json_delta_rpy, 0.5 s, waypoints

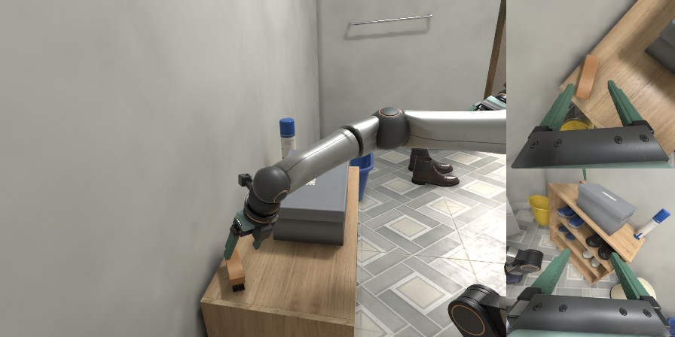R 377 -30 183, 22 84 -50, 95 -9 28, 80. L 393 738 98, 46 14 -88, 6 -99 -13, 66. Camera -194 968 586, 82 -39 -42, -47 -87 -11

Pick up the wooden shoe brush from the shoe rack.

{"right": {"position": {"x": 0.1, "y": -0.1, "z": -0.6}}, "left": {"position": {"x": 26.3, "y": 10.4, "z": -54.7}, "rotation": {"roll": 0.4, "pitch": 0.3, "yaw": -0.5}}}
